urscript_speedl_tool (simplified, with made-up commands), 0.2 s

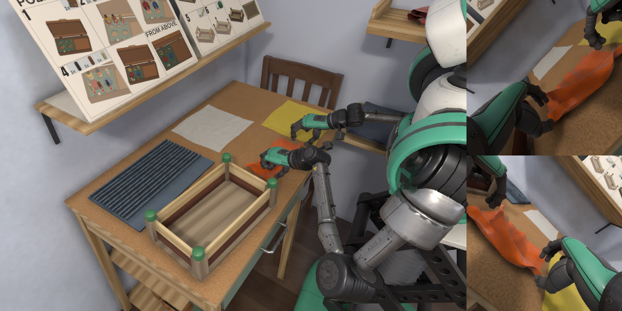R 252 737 953, -26 94 20, -87 -32 37, 36, tips 15 21 124, 24 72 125, 6 72 125, -10 40 66, -21 39 59. L 129 740 790, -24 96 16, 64 28 -72, 35, tips 15 -22 124, 24 -72 125, 6 -72 125, -10 -40 66, -21 -39 59. Base. Camera 1585, 0 65 76, 100 0 0

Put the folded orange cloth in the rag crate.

right: speedl(in_tool([0.001, -0.009, 0.068, 0.00, 0.00, 0.00]), a=5)
right: rq_move(160)
right: set_thumb([0.000, 0.000, 0.000])
right: set_index([0.000, 0.000, 0.000])
right: set_middle([0.000, 0.000, 0.000])
right: set_ring([0.000, 0.000, 0.000])
right: set_little([0.000, 0.000, 0.000])
left: speedl(in_tool([0.000, 0.012, 0.063, 0.00, 0.00, 0.00]), a=5)
left: rq_move(161)
left: set_thumb([0.000, 0.000, 0.000])
left: set_index([0.000, 0.000, 0.000])
left: set_middle([0.000, 0.000, 0.000])
left: set_ring([0.000, 0.000, 0.000])
left: set_little([0.000, 0.000, 0.000])
set_base([0.000, 0.000, 0.00])
